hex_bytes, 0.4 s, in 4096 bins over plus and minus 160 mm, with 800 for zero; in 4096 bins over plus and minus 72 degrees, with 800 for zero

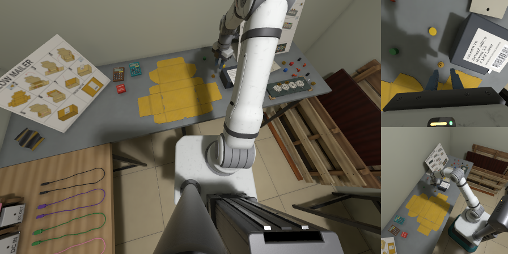R 175 596 643, 0 100 0, 66 -1 -75, 29. Base. Camera 695, 0 93 36, 100 0 0

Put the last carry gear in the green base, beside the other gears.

7A2789A1C8017FA80CBD7800800800
